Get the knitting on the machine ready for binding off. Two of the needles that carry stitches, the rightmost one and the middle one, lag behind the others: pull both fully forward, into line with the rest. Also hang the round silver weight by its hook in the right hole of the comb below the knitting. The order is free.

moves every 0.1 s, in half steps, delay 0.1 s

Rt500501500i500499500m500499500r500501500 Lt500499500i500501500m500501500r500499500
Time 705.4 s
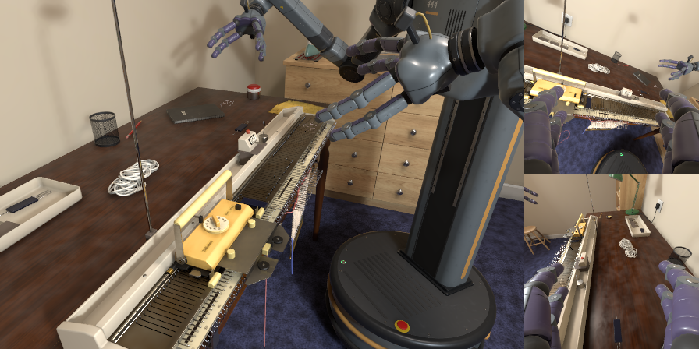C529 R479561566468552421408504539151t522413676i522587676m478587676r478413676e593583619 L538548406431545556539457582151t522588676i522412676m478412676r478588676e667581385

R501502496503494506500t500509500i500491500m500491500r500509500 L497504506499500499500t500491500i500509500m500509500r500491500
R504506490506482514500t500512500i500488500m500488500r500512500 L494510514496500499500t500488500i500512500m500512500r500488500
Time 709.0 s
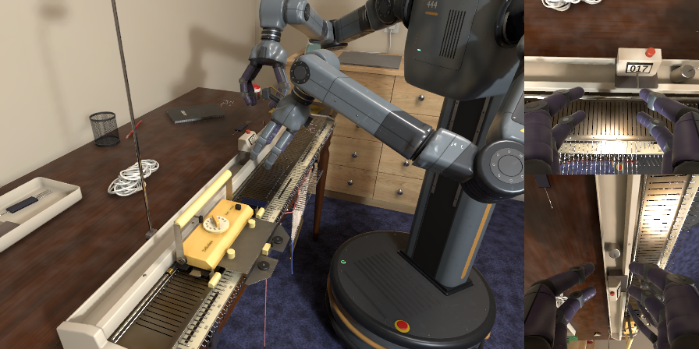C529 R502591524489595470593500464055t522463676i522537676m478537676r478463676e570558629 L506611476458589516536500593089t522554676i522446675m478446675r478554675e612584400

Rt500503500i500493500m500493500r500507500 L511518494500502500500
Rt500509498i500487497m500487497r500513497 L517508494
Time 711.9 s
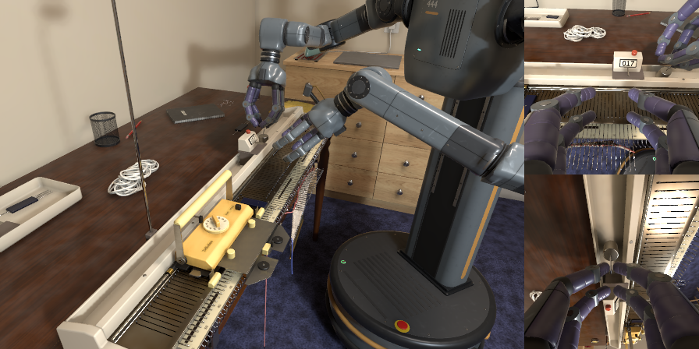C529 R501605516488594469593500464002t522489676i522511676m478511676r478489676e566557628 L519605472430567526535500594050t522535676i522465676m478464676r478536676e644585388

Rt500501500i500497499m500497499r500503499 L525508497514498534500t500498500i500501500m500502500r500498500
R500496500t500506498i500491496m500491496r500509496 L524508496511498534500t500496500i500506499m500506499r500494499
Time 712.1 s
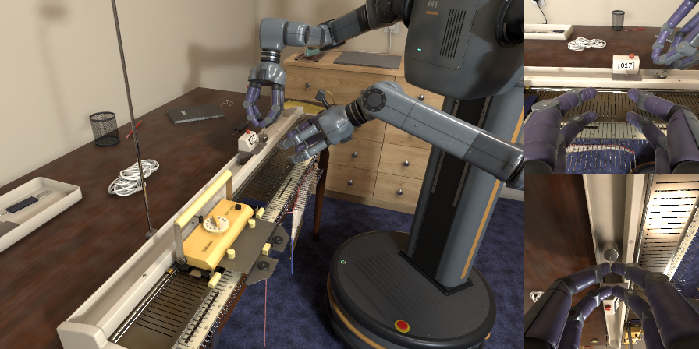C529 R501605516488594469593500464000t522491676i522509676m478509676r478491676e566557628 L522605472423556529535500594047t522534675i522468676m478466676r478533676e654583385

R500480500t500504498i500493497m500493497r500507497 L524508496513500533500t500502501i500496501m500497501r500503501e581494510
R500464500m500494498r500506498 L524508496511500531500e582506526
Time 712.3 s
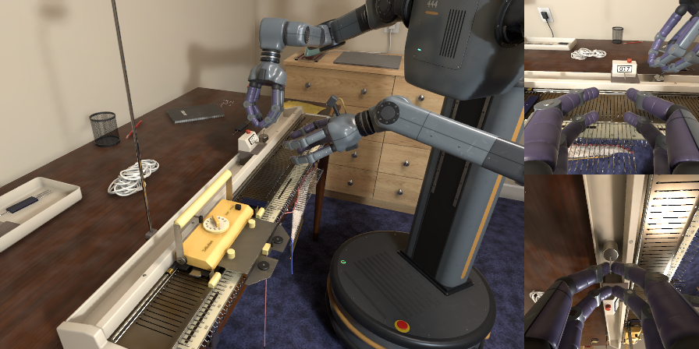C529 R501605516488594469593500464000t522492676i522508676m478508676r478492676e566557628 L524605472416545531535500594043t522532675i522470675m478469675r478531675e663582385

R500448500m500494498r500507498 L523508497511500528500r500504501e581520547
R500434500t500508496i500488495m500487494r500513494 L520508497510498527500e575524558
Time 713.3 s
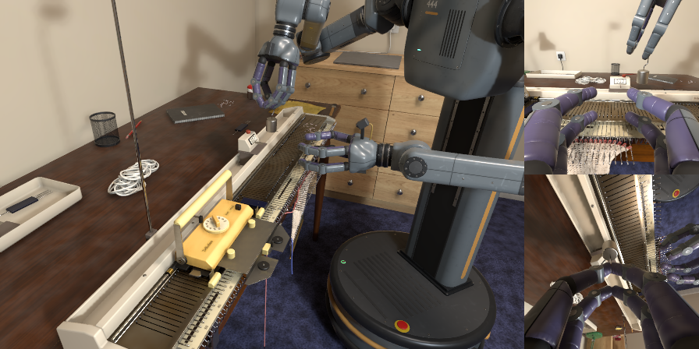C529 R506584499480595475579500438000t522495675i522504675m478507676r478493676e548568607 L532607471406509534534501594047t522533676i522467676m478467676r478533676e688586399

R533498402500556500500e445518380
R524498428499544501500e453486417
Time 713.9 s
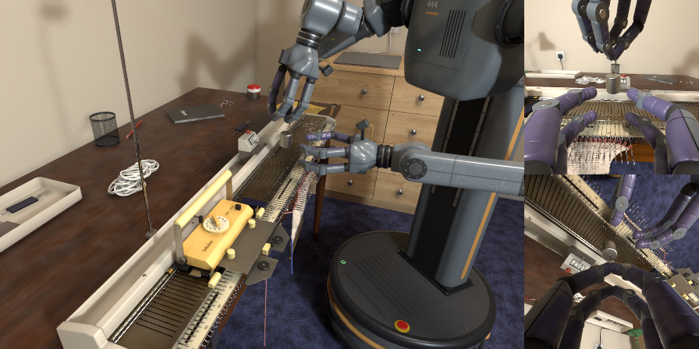C529 R514584474470595488537501407000t522495674i522504674m478507676r478493676e533571578 L532607471406508534534500594047t522533676i522467676m478467676r478533676e688586399

L484500507t500497500i500503500m500503500r500497500
L469500514t500496499i500505499m500505499r500495499
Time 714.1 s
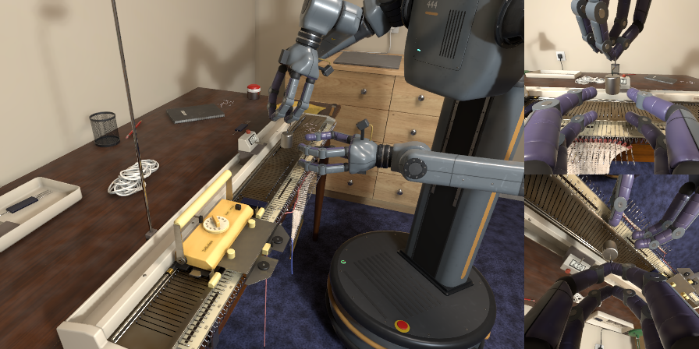C529 R514584474470595488537500407000t522495674i522504674m478507676r478493676e533571578 L532607471406509534534500594047t522533676i522467676m478467676r478533676e688586399

L463500517t500498500i500502500m500503500r500497500e469530523
L463502517t500496499i500506499m500506499r500494499e470530527
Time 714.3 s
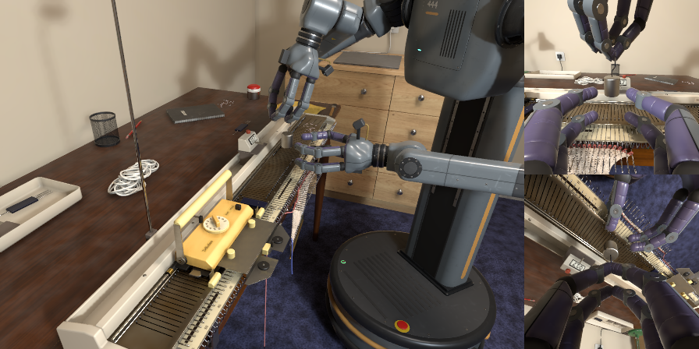C529 R514584474470595488537500407000t522495674i522504674m478507676r478493676e533571578 L529607472406508534534500594043t522531676i522469676m478469676r478531676e684588400

L463502517t500500501i500499500m500499500r500501500e467530524
L469500514t500501500e473524518
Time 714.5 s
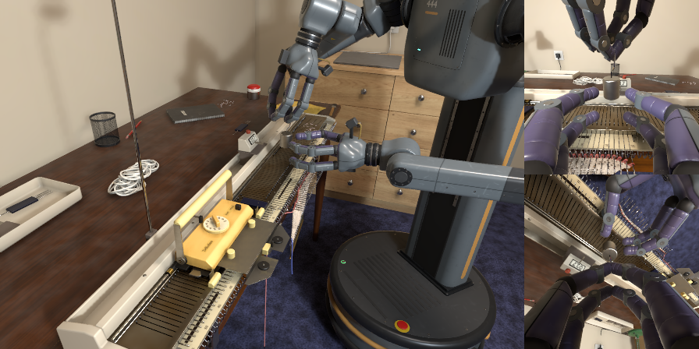C529 R514584474470595488537500407000t522495674i522504674m478507676r478493676e533570578 L525607474406509534534500594040t522530676i522470676m478471675r478529676e681592403

R501498499 L483500508500498500500e486512511
Lt500501500e497504503
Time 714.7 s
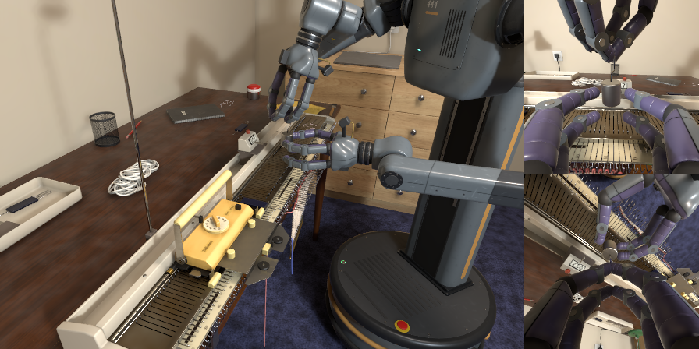C529 R514584474470595488537500407000t522495674i522504674m478507676r478493676e533571578 L522607475406509534534500594039t522529676i522471675m478471675r478529675e678595406

hold
hold
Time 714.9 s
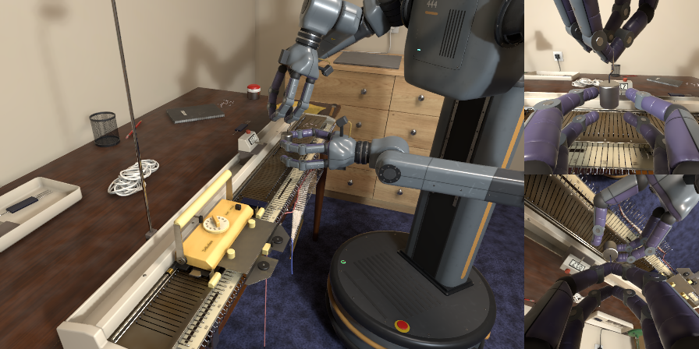C529 R514584474470595488538500407000t522495674i522504674m478507676r478493676e533571578 L520607476406508533533500594042t522531676i522469675m478469675r478531675e677595406

Lt500496500i500503501m500503501r500497501
Lt500488500i500511501m500511501r500489501
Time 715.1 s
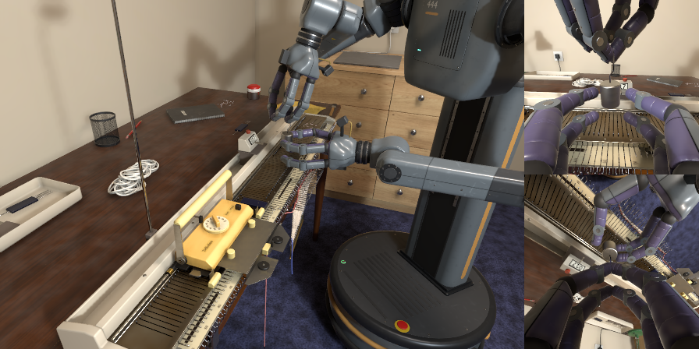C529 R514584474470595488537500407000t522495674i522503674m478507676r478493676e533571578 L520607476406508533533500594042t522531676i522469675m478469675r478531675e677595406

Lt500488500i500511500m500511500r500489500
Lt500499499i500502499m500502499r500498499
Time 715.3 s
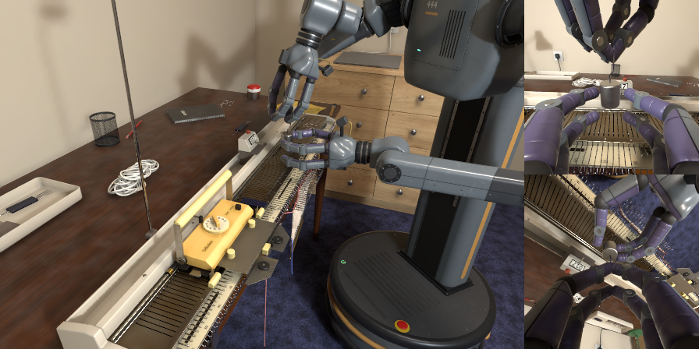C529 R514584474470595488537500407000t522495674i522503674m478507676r478493676e533571578 L520607476406509533533500594039t522529676i522470676m478470676r478530676e677595406

Lt500494496i500513494m500510495r500490495
Lt500482491i500530486m500525488r500474488
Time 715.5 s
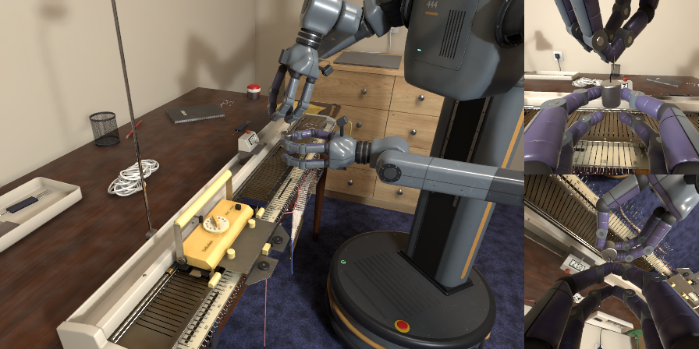C529 R514584474470595488538500407000t522495674i522503674m478507676r478493676e533571578 L520607476406509533533500594029t522523677i522475677m478478676r478522676e677595406

Lt500470485i500542477m500539478r500460478
Lt500471486i500541479m500530483r500470483
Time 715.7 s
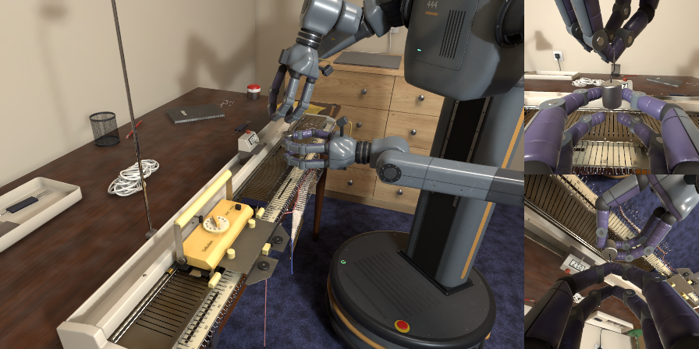C529 R514584474470595488538500407000t522495674i522503674m478507676r478493676e533571578 L520607476406509533533500594026t522522675i522477675m478487672r478513672e677595406

Lt500469486i500542478m500525487r500475486
Lr500476487
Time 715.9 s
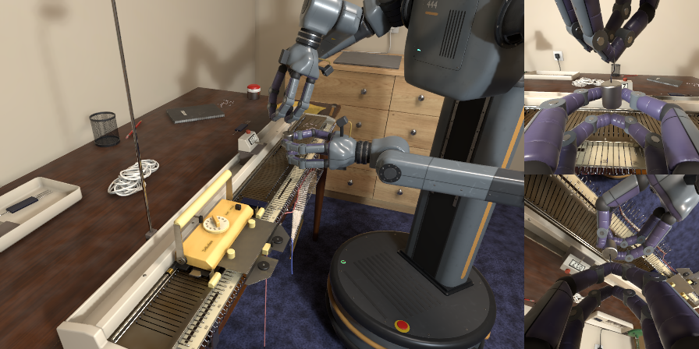C529 R514584474470595488538500407000t522495674i522503674m478507676r478493676e533571578 L520607476406509533533500594025t522521674i522477674m478493668r478506669e677595406

Li500543478
Lr500475486
hold
R500500500t500507497i500489495m500486494r500514494
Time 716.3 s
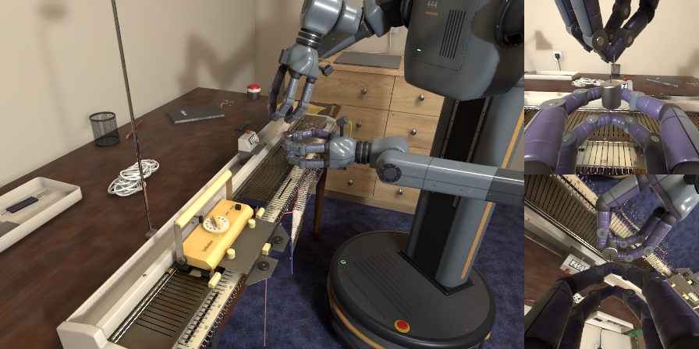C529 R514584474470595488538500407000t522495675i522503674m478507676r478493676e533571578 L520607476406509533533500594024t522521674i522477675m478494670r478506670e677595406

Rt500502499i500496498m500495498r500505498
Rt500499500i500501500m500501500r500499500
Rt500498500i500502500m500502500r500498500
Rt500497500i500503500m500503500r500497500
Rt500496500i500504500m500504500r500496500
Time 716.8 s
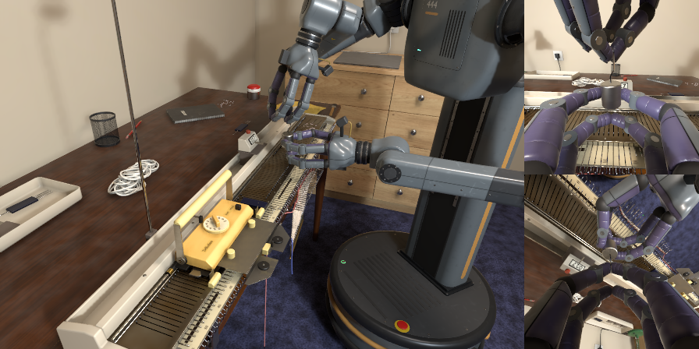C529 R514584474470595488538500407000t522493675i522506675m478509676r478491676e533571578 L520608476406509533533500594024t522521674i522477675m478494670r478506670e677595406

Rt500486500i500515500m500511499r500488499
Rt500485501i500517501m500514500r500486500
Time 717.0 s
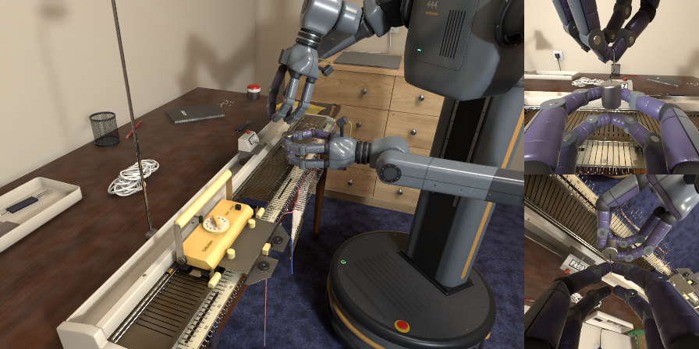C529 R514584474470595488538500407000t522490675i522508675m478511676r478489676e533571578 L520608476406509533533500594024t522521674i522477675m478494670r478506670e677595406

hold
hold
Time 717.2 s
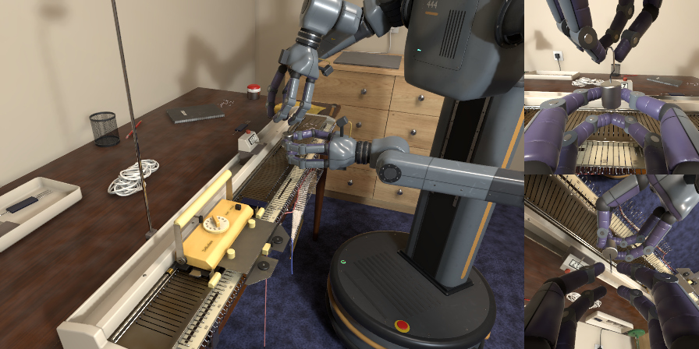C529 R514584474470595488538500407022t522479676i522520675m478520676r478480676e533571578 L520607476406509533533500594024t522521674i522477675m478494670r478506670e677595406

Rt500498500
hold
hold
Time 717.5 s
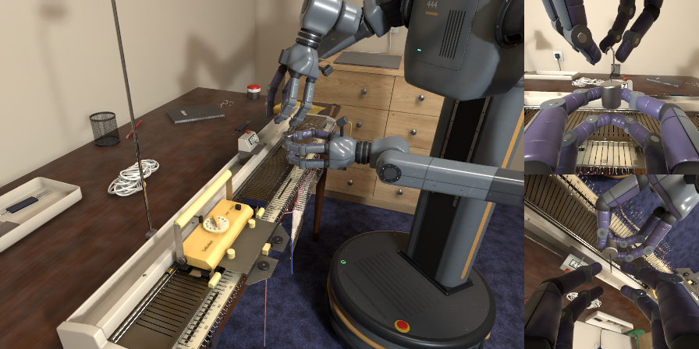C529 R514584474470595488538500407030t522475676i522524676m478524676r478476676e533571578 L520607476406509533533500594024t522521674i522477675m478494670r478506670e677595406

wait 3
R500496500
R500480503e489480503
R500462506e476458507 L504498499500502500500
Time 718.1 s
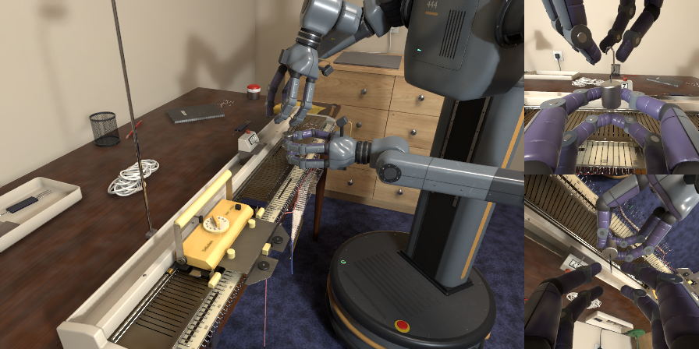C529 R514584474470595488538500407030t522475676i522524676m478524676r478476676e533571578 L520607476406509533533500594024t522521674i522477675m478494670r478506670e677595406

R497440508501498501500e467438510 L518500493500508500500
R493428513e466426514 L534500483500512500500
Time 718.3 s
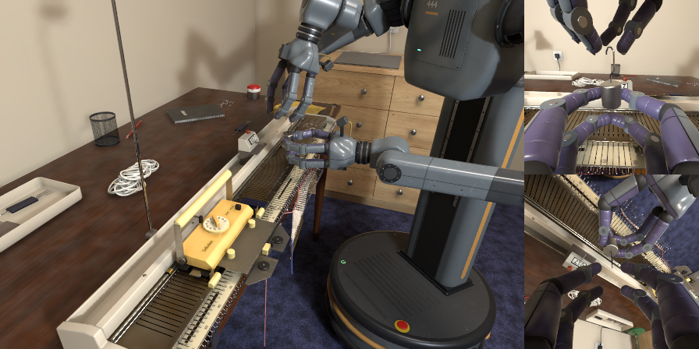C529 R514580474470595488537500407030t522475676i522524676m478524676r478476676e531566579 L521607476406509534534500594024t522521674i522477675m478494670r478506670e677595405

R480442523500494500500e479426538 L547500476500516500500
R467464533499490499500e494434557 L552500473500518500500e486404393
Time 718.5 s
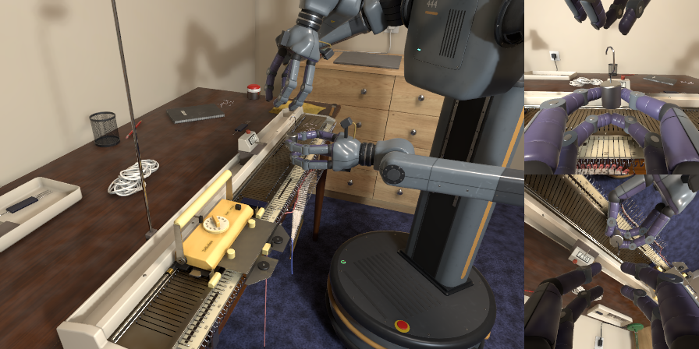C529 R513572476469594488538501408030t522475676i522524676m478524676r478476676e527558580 L524608474408509538538500592024t522521674i522477675m478494670r478506670e677589397

R460474537499488499500e503438562 L552500473500520500500e479390397
R453480544500488500500e511442565 L555504468499522501500
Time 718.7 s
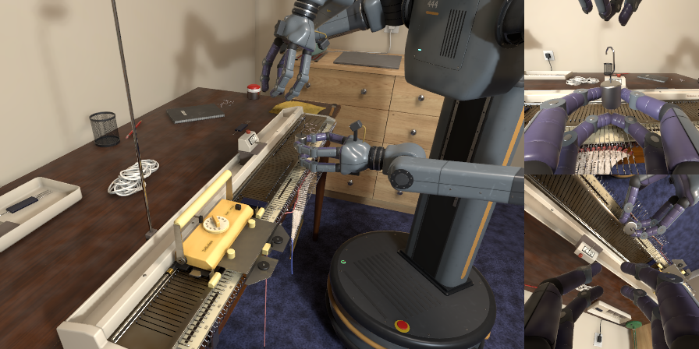C529 R510568479470594487542501409030t522475676i522524676m478524676r478476676e526551586 L530608472411509544544500590024t522521674i522477675m478494670r478506670e676579386

R446484548500486500500e520456565 L565502466500524503500
R443486551499484499500 L571510460501526501500
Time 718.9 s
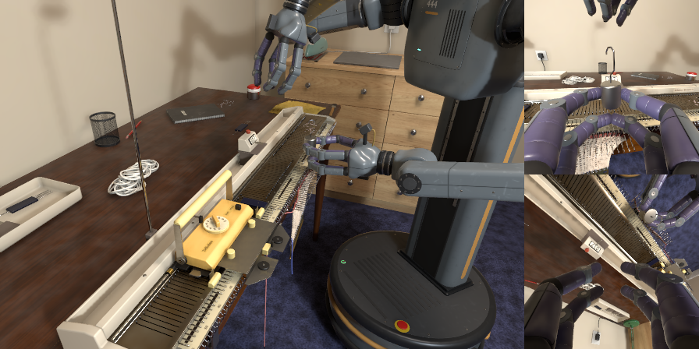C529 R505565484470594486546501411030t522475676i522524676m478524676r478476676e527544593 L536608469414509551551501586024t522521675i522477675m478494670r478506670e674566376

R441486554499484499500 L571526460501532501500
R446490551500486500500 L564544465500532503500
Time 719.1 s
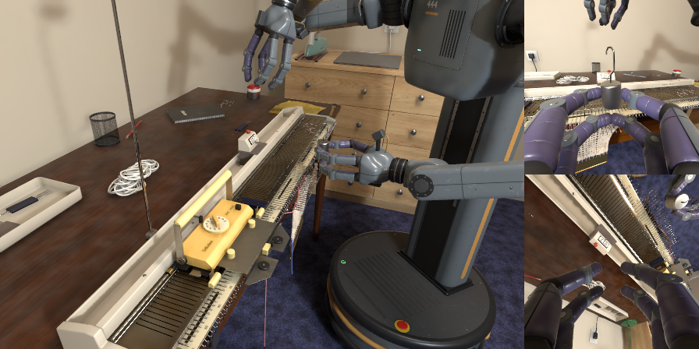C529 R498564489472594483551500414030t522475676i522524676m478524676r478476676e530541600 L544609465419508558559501581024t522521674i522477675m478494670r478506670e674554370

R465494532500490500500 L537556477500524503500
R482496516500494500500 L516562490500518503500
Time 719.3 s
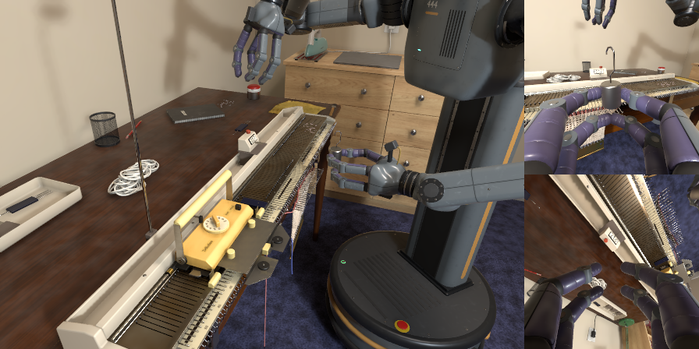C529 R492563495473594482556500417030t522475676i522524676m478524676r478476676e533539606 L552613461427507567568501574024t522521674i522477675m478494670r478506670e674548368

R487498510501496501500 L503564494500516506500
R490500507 L497576494500514506500
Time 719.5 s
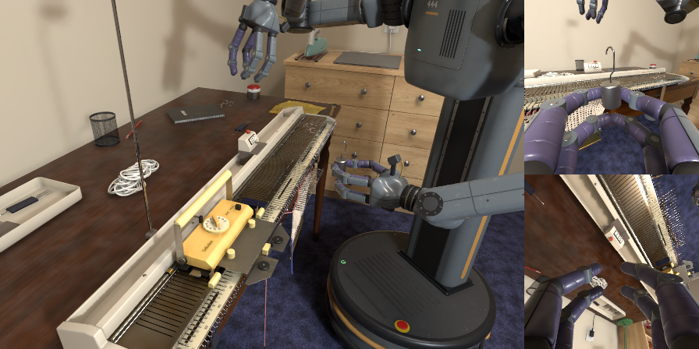C529 R490562497473594481558500419030t522475676i522524676m478524676r478476676e534539607 L554620460431506572572502569024t522521675i522477675m478494670r478506670e670549367

R496500504 L493596499501516507500e418546508
L492608500501516507500e407556517
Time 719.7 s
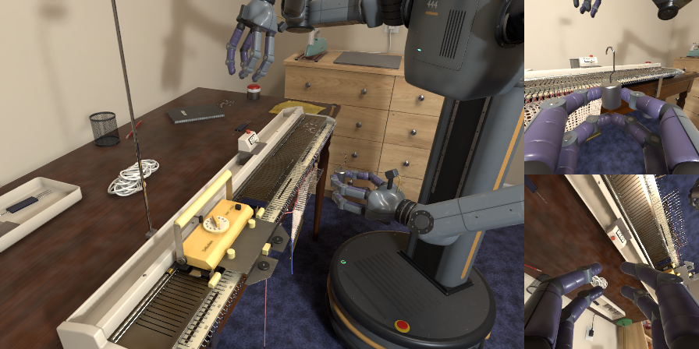C529 R489562497473594481559501419030t522475676i522524676m478524676r478476676e534538608 L554628459435504576576504565024t522521674i522477675m478494670r478506670e663553367

L490610499500516508500e409562528
L490610499500516508500e412564540
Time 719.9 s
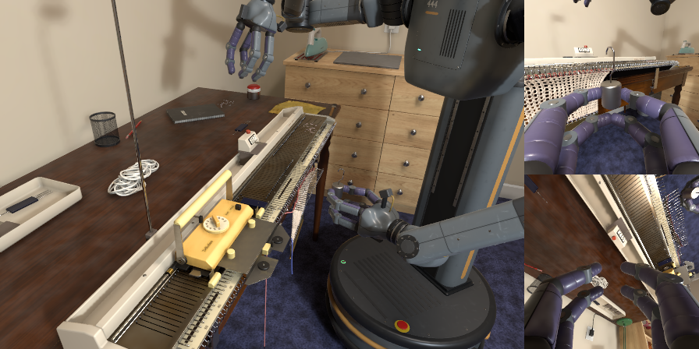C529 R489562498473594481559501419030t522475676i522524676m478524676r478476676e534538608 L553637459439502579579505561024t522521674i522477675m478494670r478506670e652559369

L490608499500516508500e411564549
L487596501501514507500e414560555
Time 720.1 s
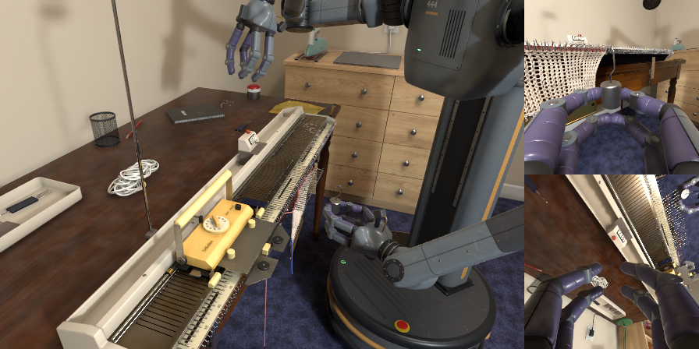C529 R489562498473594481559501419030t522475676i522524676m478524676r478476676e534538608 L552652459445498584583508554024t522521675i522477675m478494670r478506670e642566373

L479582504500510506500e418552559
L469564508500506506500e421542565
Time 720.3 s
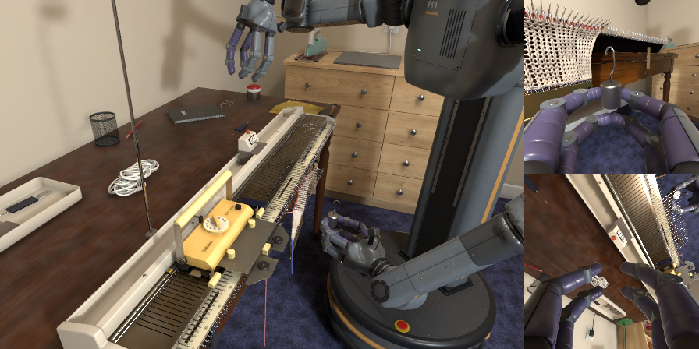C529 R489562498473594481559501419030t522475676i522524676m478524676r478476676e534538608 L551663459451496587586511549024t522521675i522477675m478494670r478506670e633574380

L460550514501504507500e425538572
L450536518501502507500e432534573
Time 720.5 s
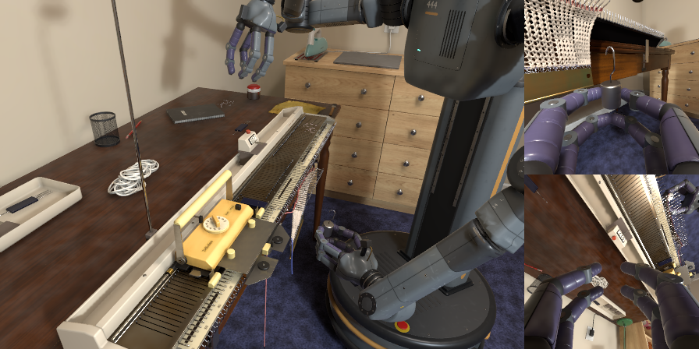C529 R489562498473594481559501419030t522475676i522524676m478524676r478476676e534538608 L548671460454494588588513547024t522521675i522477675m478494670r478506670e623579388

L442524521500500506500e438528573
L446516520500498506500e449522568
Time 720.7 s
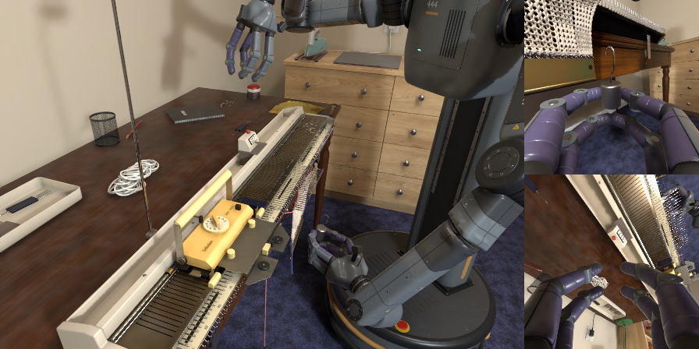C529 R489562498473594481559501419030t522475676i522524676m478524676r478476676e534538608 L543675462456492589588515545024t522521675i522477675m478494670r478506670e615583396

L456510516501498504500e463520562
L473506510e480512540
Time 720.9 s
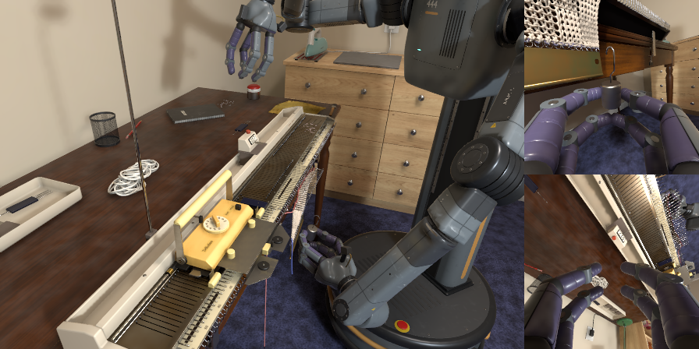C529 R489562498473594481559501419030t522475676i522524676m478524676r478476676e534538608 L537677464456490589588517545024t522521675i522477675m478494670r478506670e609586405

Le493504513
L500502500500498500500
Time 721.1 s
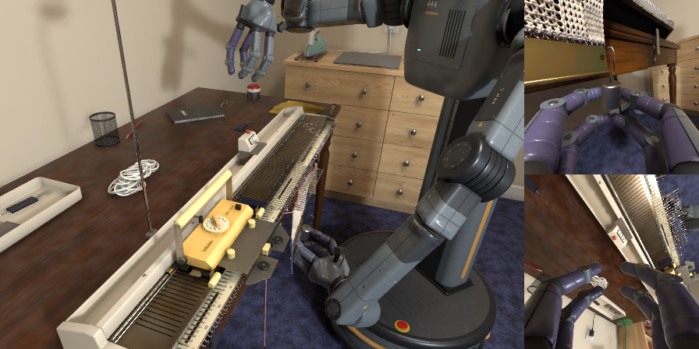C529 R489562498473594481559501419030t522475676i522524676m478524676r478476676e534538608 L533677466456489589587517545024t522521675i522477675m478494670r478506670e607587410

hold
hold
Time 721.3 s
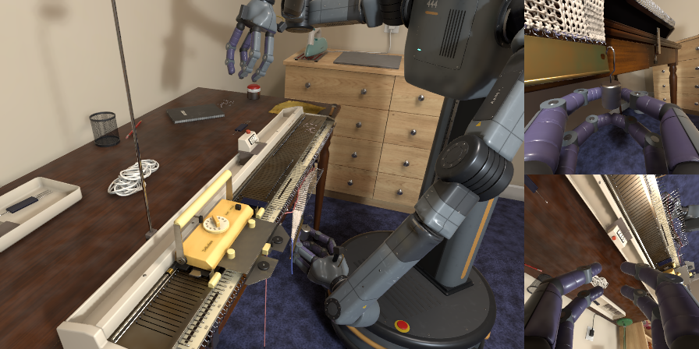C529 R489562498473594481559501419030t522475676i522524676m478524676r478476676e534538608 L533678466456489589587517546024t522521675i522477675m478494670r478506670e607588411

L494500503497500503500
L492498506496498504500
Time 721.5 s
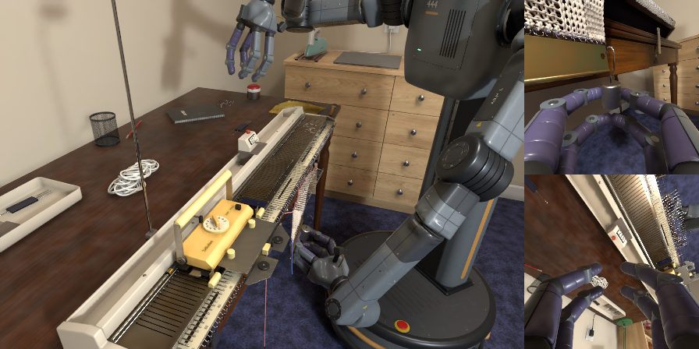C529 R489562498473594481559501419030t522475676i522524676m478524676r478476676e534538608 L533678466455489589587517546024t522521675i522477675m478494670r478506670e607588411

L490498507494498506500
L490500504
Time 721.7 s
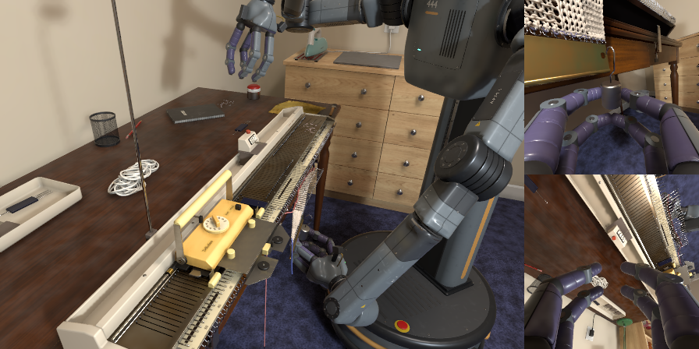C529 R489562498473594481559501419030t522475676i522524676m478524676r478476676e534538608 L532678466455490589587519546024t522521675i522477675m478494670r478506670e606587411

L490500504497500503500
L494500503
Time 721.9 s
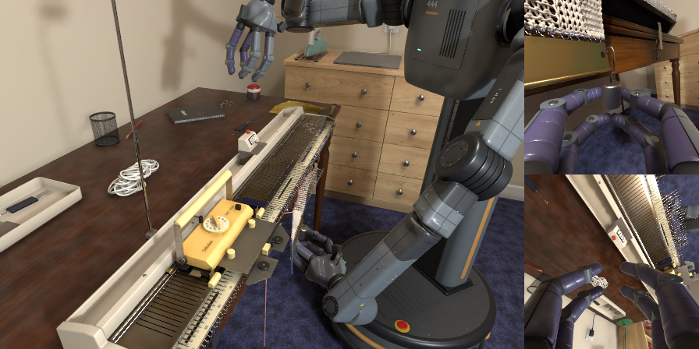C529 R489562498473594481559501419030t522475676i522524676m478524676r478476676e534538608 L531678467455491589586522546024t522521675i522477675m478494670r478506670e606587411

L494498503
L494498503e490496504
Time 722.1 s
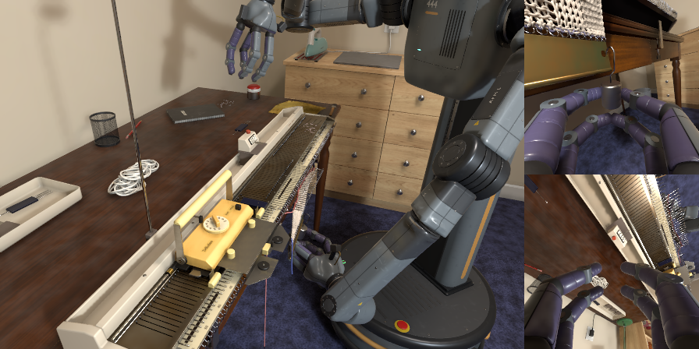C529 R489562498473594481559501419030t522475676i522524676m478524676r478476676e534538608 L530678467455491589586523546024t522521675i522477675m478494670r478506670e605587411

L493498501e490498507
L494500503e496500507
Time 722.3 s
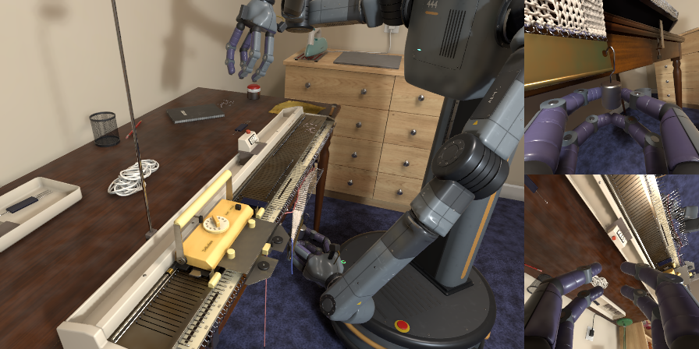C529 R489562498473594481559501419030t522475676i522524676m478524676r478476676e534538608 L530678467455491589586523546024t522521675i522477675m478494670r478506670e604587412

L497500503e499502507
L497502500
